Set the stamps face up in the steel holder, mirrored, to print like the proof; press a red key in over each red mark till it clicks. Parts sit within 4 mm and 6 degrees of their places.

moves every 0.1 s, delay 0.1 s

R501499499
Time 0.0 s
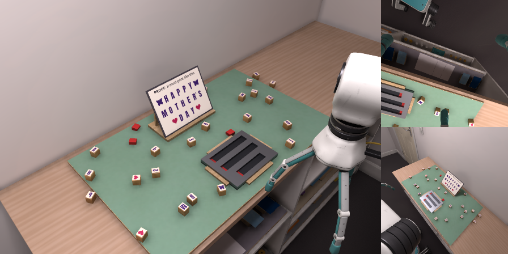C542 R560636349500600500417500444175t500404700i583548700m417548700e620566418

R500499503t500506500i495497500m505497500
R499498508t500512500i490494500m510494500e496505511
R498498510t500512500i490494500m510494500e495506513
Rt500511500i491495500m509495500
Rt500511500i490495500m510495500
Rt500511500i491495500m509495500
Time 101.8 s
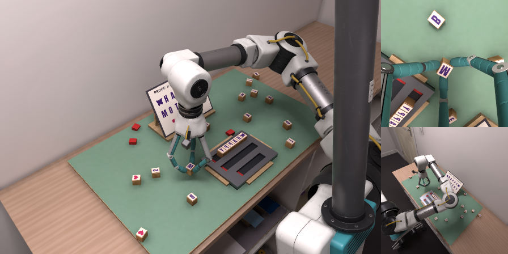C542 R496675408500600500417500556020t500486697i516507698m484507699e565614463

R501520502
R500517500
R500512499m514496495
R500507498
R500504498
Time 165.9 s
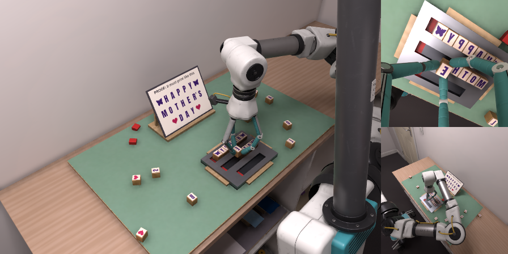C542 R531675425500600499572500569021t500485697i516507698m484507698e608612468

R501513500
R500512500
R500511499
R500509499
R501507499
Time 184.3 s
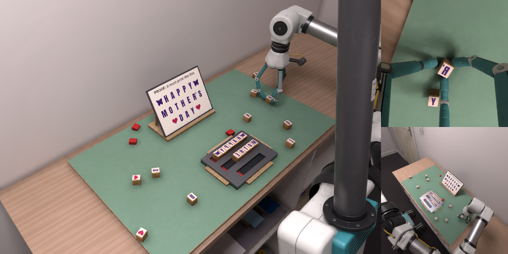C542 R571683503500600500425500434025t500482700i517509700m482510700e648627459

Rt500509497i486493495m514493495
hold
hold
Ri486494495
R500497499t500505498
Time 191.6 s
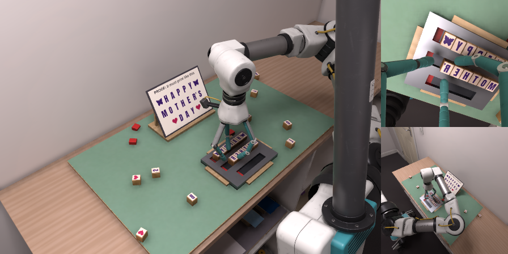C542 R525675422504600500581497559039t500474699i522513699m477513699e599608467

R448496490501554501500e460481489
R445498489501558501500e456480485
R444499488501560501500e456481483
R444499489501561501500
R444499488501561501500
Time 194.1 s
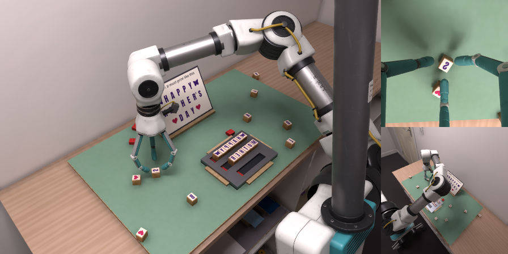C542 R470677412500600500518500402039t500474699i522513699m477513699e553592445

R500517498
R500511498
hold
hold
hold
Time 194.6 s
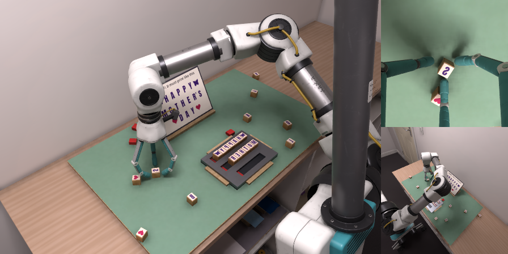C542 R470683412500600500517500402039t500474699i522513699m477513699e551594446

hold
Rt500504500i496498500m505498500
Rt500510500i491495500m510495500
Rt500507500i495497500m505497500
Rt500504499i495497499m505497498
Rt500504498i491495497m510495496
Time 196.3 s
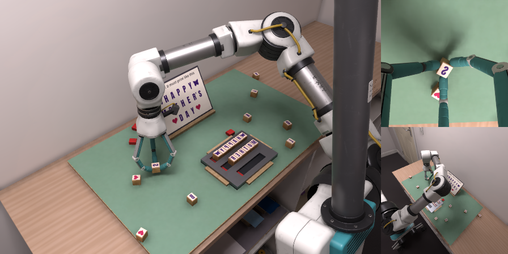C542 R471677412500600500521500402020t500486697i516507698m484507698e553592446

R542483504500453500500e536502522
R548490505500445500500e540506525
R551495505500441500500
R552498505500440500500
R553499505500439500500
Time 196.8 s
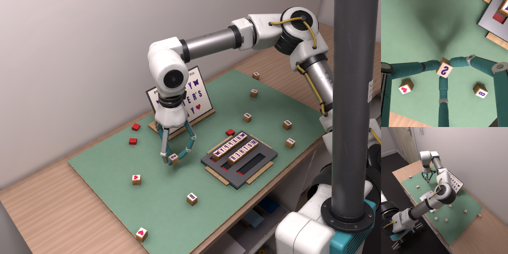C542 R486671414500600500572500430020t500485697i516507698m484507698e566593453

R553499505500439500500i488497496
R553499504500439500500m513497496e543519521
R553499505501439499500
R552501504501440499500
R551504504500441499500m513496496
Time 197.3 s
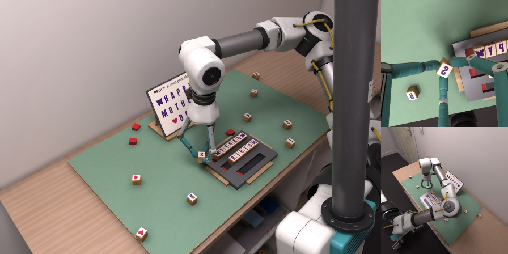C542 R506671416499600499600501504020t500485697i516507698m484507698e583600462

R545507504500447499500
R536509503500458499500
R524508502500471500500e523516507
Re515508505
R505502499
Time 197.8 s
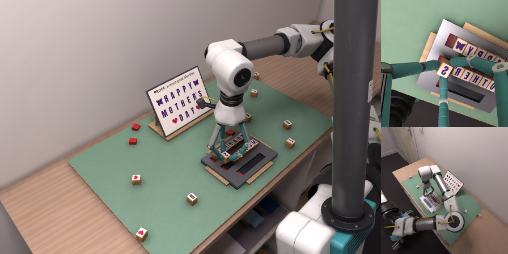C542 R523674418500600500576500565020t500485697i516507698m484507698e596608467

R502501498500498499500
hold
hold
hold
R500503498503501500500
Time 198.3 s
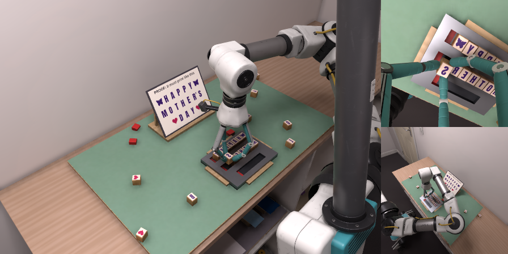C542 R524675418500600499572500569020t500485697i516507698m484507698e597608467

R500508498505502499500
R500511497i487498497
R500512498
R500511498
R500510499t500503500i487497496
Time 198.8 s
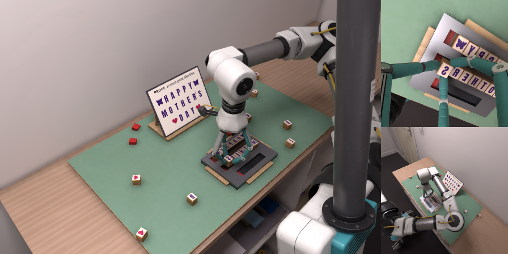C542 R524678418501600504574497568021t500486697i516507699m484507698e595608467

R500508499
R501506500
hold
R502501500
Rm514497496
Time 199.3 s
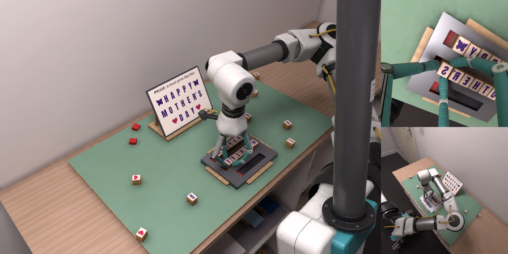C542 R525681419501600504574497568020t500486698i516507699m484507698e595610468

hold
hold
hold
R500499499t500501499i493498498m507498498
Rt500499500i500500501m500499500
Ri501501500m499500500
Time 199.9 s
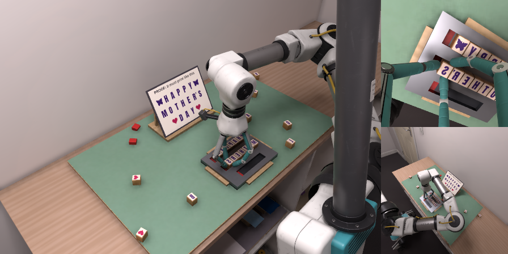C542 R525682419501600504573497568021t500486697i516507699m484508698e596610468

Rt500498500i501501500m499501500
Rt500498500i501501499m499502500
Rt500497500i502502500m498502500
Rt500493501i504503500m496503500
Rt500493501i504503500m496503500
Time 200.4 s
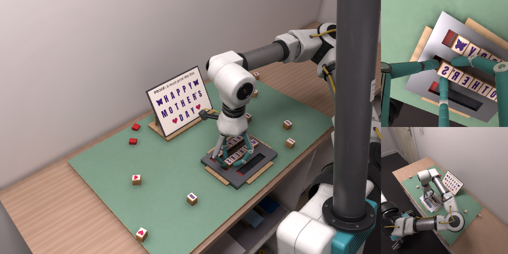C542 R525682419501600504574497568027t500483698i519509699m482509699e596610468

Rt500494502i503503501m497503501
Rt500497501
R500497498
R500493498t500499500i500501500
R500488499
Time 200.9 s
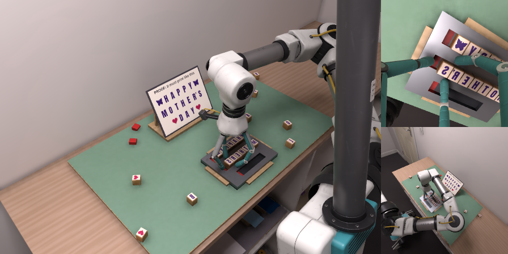C542 R525681419501600504574497568039t500474699i523513700m477513700e596610468

R500484499
R496483495500496500500
R489484487500490500500
R476487474500478500500e469489494
R461490458500464500500
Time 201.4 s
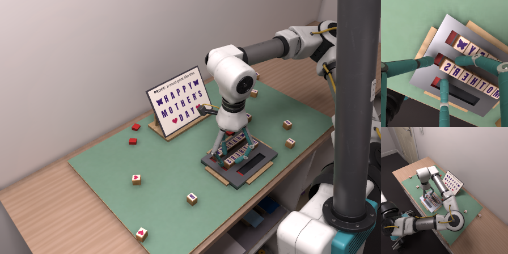C542 R523676417501600504570497572040t500474699i523513700m477513700e594608467

R448493445499451500500
R439496436499443500500e415500477
R436498432498439500500e412504470
R434499431498437500500e415506464
R434499430498437500500
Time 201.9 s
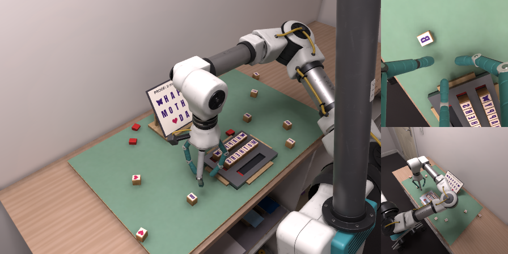C542 R502674396500600503510497599040t500474699i523513700m477513700e567605460

R434499430499437500500
R435500430499437500500
R436503431499438500500
R443506440499445500500
R456508452499456500500
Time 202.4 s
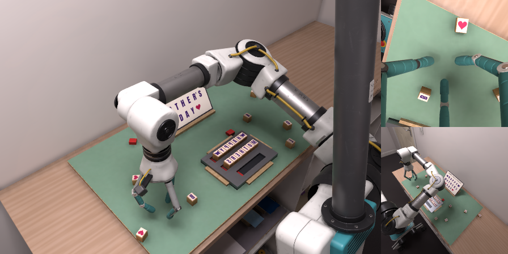C542 R476675370500600501433500574040t500474699i523513700m477513700e535609440

R470506467499470501500
hold
hold
R498500497
hold
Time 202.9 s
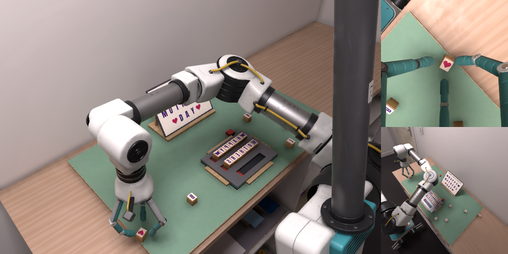C542 R467677360500600500412500548040t500474699i523513700m477513700e523613428

hold
hold
R500507499e500501501
R500514499501499500500
R500518499
R500517499
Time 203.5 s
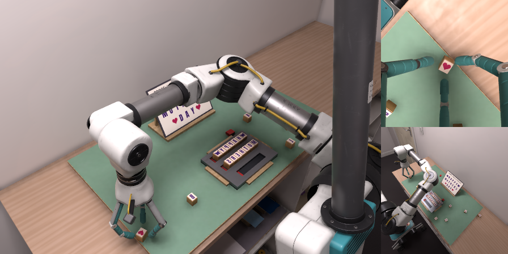C542 R466679360500600500412500547040t500474699i523513700m477513700e523613428

R501512498
hold
hold
R500500499
hold
hold
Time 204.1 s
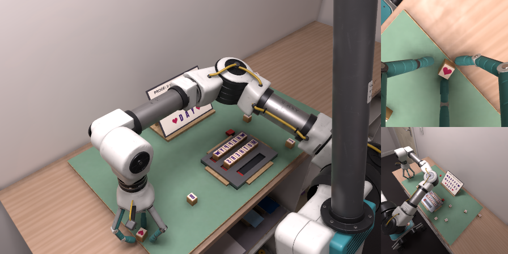C542 R466683360500600500412500547040t500474699i523513700m477513700e522615429

hold
Rt500502500i498498500m503499500
Rt500508500i493496500m508496500
Rt500501500i498499500m502499500
Rt500505499i493496498m507496498
Rt500509497i488493496m512493496
Rt500512497i485492495m514491495
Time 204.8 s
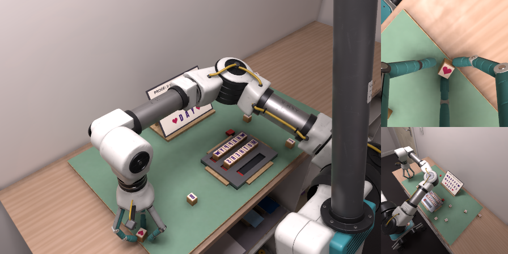C542 R466683360500600500412500547030t500478699i518510699m482510699e522615429

Rt500508498
Ri487495496m513495496
hold
R500497499
R500493499m514496496
R500488499
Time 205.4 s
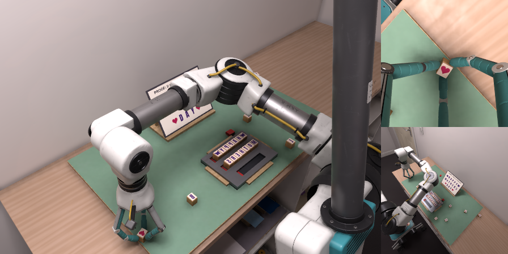C542 R466683360500600500412500547020t500486697i516507698m484507699e522615429

R502482499500501500500
R508476505500505500500t500504499
R518471513500511500500
R534473527500522500500
R549479539500532500500i486496496
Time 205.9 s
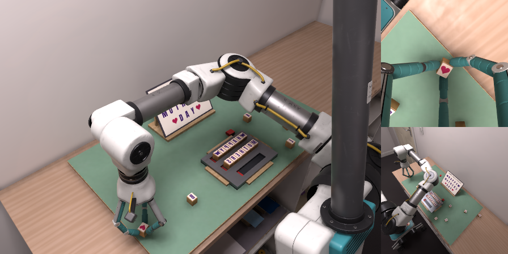C542 R468676361500600500414500550020t500486698i516507698m484507699e524612430

R561487549500540499500e555488553
R568493554500544499500e566490557
R571497555500545499500
R572499556500546499500
R572499556500546499500
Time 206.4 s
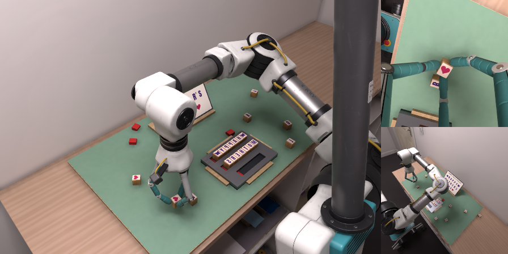C542 R490671379499600500448500585020t500486698i516507699m484507699e545607449

R571499556500547499500e588501541
R571499555500546499500e593503535
R571499555500546499500e600507529
R571500555500546499500e601513523
R570500556500546498500e604518515
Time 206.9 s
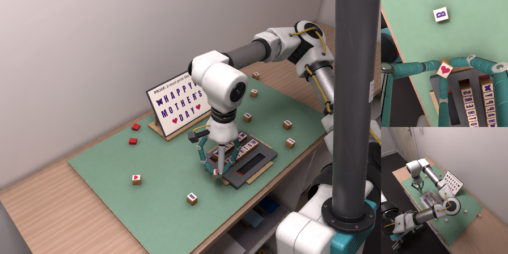C542 R518671402499600500507500600020t500486698i516507699m484507699e580607465

R570503554500546498500i486496496e605524508
R566506552500543499500e602529499
R555508542501536499500
R541509530501527499500
R524506517501516499500m514496496
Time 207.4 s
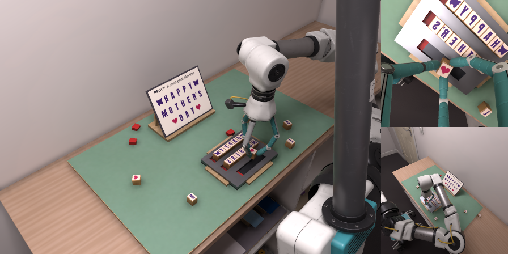C542 R544673423499600499562501578020t500486698i516507699m484507699e619615468

hold
hold
hold
hold
R500504499500501500500i485497496
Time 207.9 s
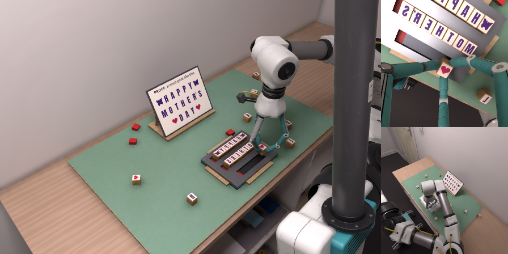C542 R550675427500600500572500569020t500486698i516507699m484507699e628619466

R500509499
R500513500
R500513499i486496495m515496495
R501512499
R501510499
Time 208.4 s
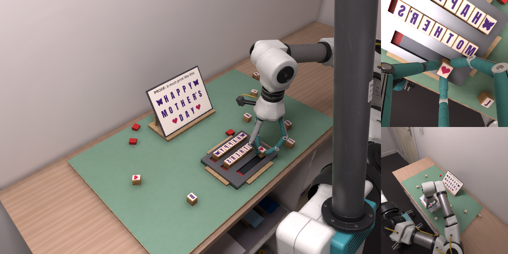C542 R550678428500600500573500568020t500486697i516508699m484507699e628621467

R501508499m515497495
R500505499
R501503500
hold
R501500500
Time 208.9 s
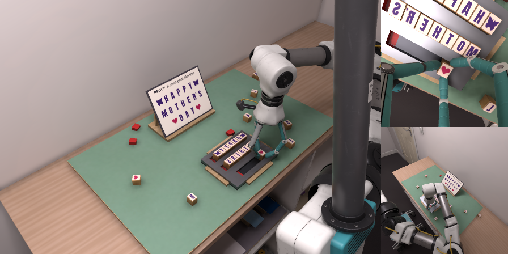C542 R551681428500600500573500568020t500486697i516508699m484508699e629622467

hold
hold
Rt500502499i493498498m508498498
Rt500501500i500500501m501500500
Rt500499500i501501500m499501500
Rt500498500i501501500m499501500
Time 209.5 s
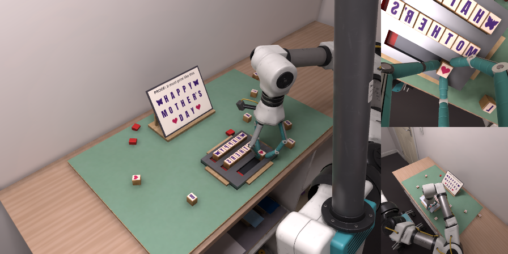C542 R551682428500600500573500568021t500485697i517507699m483508699e629623467

Rt500498500i501501499m499502500
Rt500497500i502502500m498502500
Rt500493501i504504500m495504500
Rt500493501m496503500
Rt500494501
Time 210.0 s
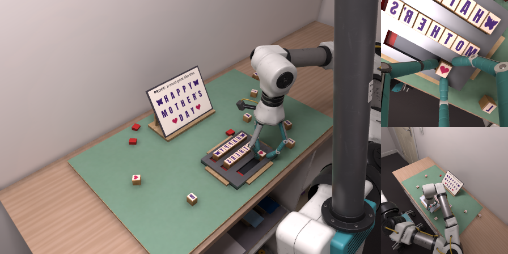C542 R551682428500600500573500568030t500481698i520510699m480510699e629623467

Rt500497501i502502501
R500497499t500498501i502502501m500501500
R500493499i503502501
R500489499
R500484498
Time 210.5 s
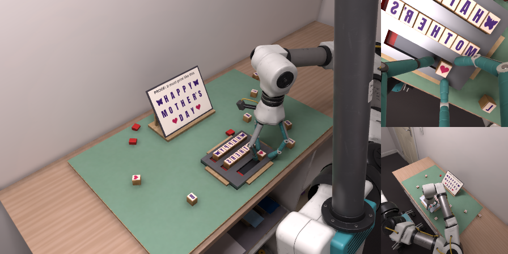C542 R551681428500600500573500568039t500474700i522513699m478513699e629622467

R501483499500504500500i500499500e505494497
R503483502500510500500
R506487507501521500500i499500500
R510491512500535500500
R513494517500546500500
